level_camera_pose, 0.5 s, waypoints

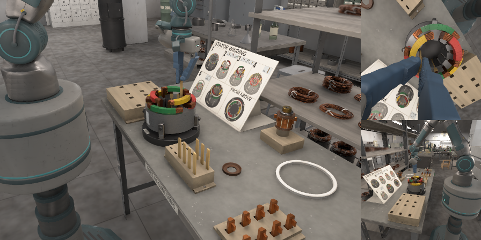R 2 340 962, -2 100 1, -85 -2 52, 3. Base. Camera 567, 0 46 89, 100 0 0
R501585491498600501415498552003 B500500500

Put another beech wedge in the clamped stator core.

R502587489499600501415499553000
